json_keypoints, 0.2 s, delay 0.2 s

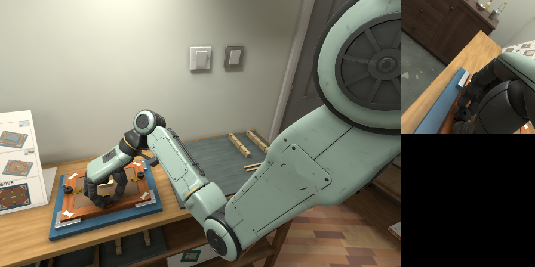R 528 229 68, 2 13 -99, 10 99 13, 21, tips 19 30 148, 31 71 150, 8 69 150, -13 48 79. Base. Camera 6 258 588, 71 -48 -52, -53 -85 5
{"arm": {"points": [526.2, 213.6, 187.0, 526.0, 208.7, 65.4, 530.2, 248.6, 70.5], "thumb": [19.2, 30.5, 148.3], "index": [30.9, 70.8, 150.1], "middle": [7.8, 69.5, 150.2], "ring": [-13.3, 48.3, 79.3]}, "base": [0.0, 0.0, 0.000]}

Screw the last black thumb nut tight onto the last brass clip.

{"arm": {"points": [520.0, 214.5, 186.5, 522.8, 218.7, 66.2, 532.9, 236.4, 68.8], "thumb": [21.7, 55.9, 141.3], "index": [29.0, 60.1, 145.6], "middle": [7.4, 59.1, 144.4], "ring": [-13.3, 48.3, 75.3]}, "base": [0.1, 0.0, 0.000]}
